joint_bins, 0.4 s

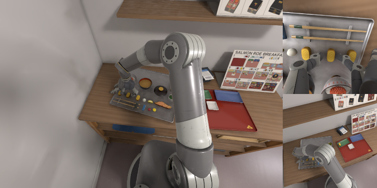R joints -19 43 29 98 -41 54 -38, 498 366 30, 0 0 -100, 11 99 0, 35, tips 0 -30 176, 30 125 157, 0 28 178, -30 125 157. Torso joints 748. Base. Camera 11 171 767, 56 11 -82, 19 -98 0

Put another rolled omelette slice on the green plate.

128 129 128 127 128 128 128 35 128 132 128 128 128 128 128 120 128 128 128 128 128 128 128 128
